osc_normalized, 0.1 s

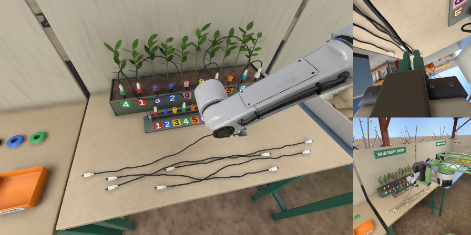R 761 -104 110, -3 -63 -77, 92 -31 22, 11. Base. Head -12 50. Camera 518 179 536, 63 -13 -77, -21 -98 0

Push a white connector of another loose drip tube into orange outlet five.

[0.023, 0.027, 0.060, 0.062, -0.070, -0.065, 1.00, 0.000, 0.000, 0.000, 0.000, 0.000]
